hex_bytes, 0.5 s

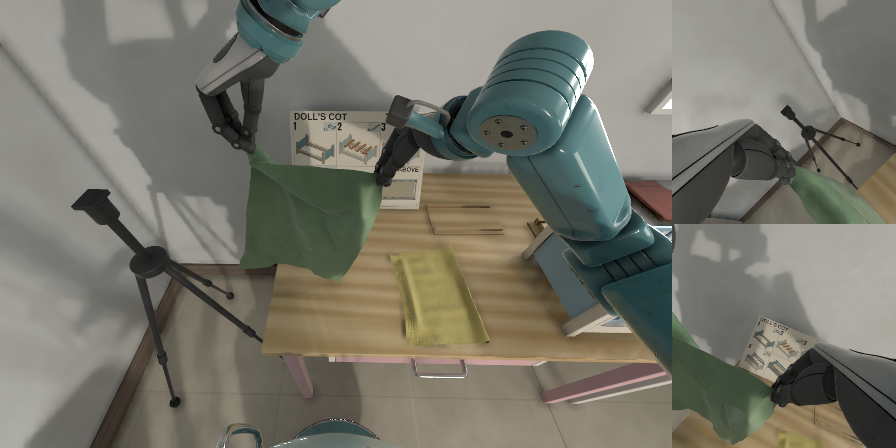R 75 265 332, -37 93 6, 10 -2 99, 0, tips 17 46 125, 23 54 127, 5 46 124. L -124 206 338, 0 100 0, 100 0 -8, 0, tips 16 -49 124, 23 -55 127, 5 -44 123. Base. Head 0 49. Camera 1419, 0 75 66, 100 0 0

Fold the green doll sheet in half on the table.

7FD7F862488853B702FFF8008008008008008008008008007A27C08E1800800800FFF800800800800800800800800800800800800800800
